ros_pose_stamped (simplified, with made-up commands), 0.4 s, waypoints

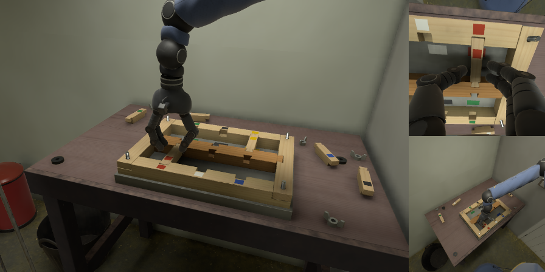R 547 -287 101, 1 2 -100, 3 100 2, 41, tips 0 -33 176, 15 31 178, -15 31 178. Base. Camera -142 -558 499, 87 22 -45, 26 -97 3
pose: {position: {x: 0.5473, y: -0.2872, z: 0.1013}, orientation: {x: 0.013, y: 1.000, z: 0.012, w: 0.003}}
gripper: {position: 0.0410}
thumb: {thumb_x: 0.0000, thumb_y: -0.0325, thumb_z: 0.1762}
index: {index_x: 0.0152, index_y: 0.0308, index_z: 0.1778}
middle: {middle_x: -0.0152, middle_y: 0.0312, middle_z: 0.1779}
base: {forward: 0.0000, left: 0.0000, turn_left: 0.000}

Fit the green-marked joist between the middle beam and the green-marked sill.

pose: {position: {x: 0.6685, y: -0.1818, z: 0.1204}, orientation: {x: 0.030, y: 1.000, z: 0.006, w: 0.001}}
gripper: {position: 0.0429}
thumb: {thumb_x: 0.0000, thumb_y: -0.0334, thumb_z: 0.1761}
index: {index_x: 0.0152, index_y: 0.0312, index_z: 0.1778}
middle: {middle_x: -0.0152, middle_y: 0.0322, middle_z: 0.1779}
base: {forward: -0.0001, left: 0.0000, turn_left: 0.000}
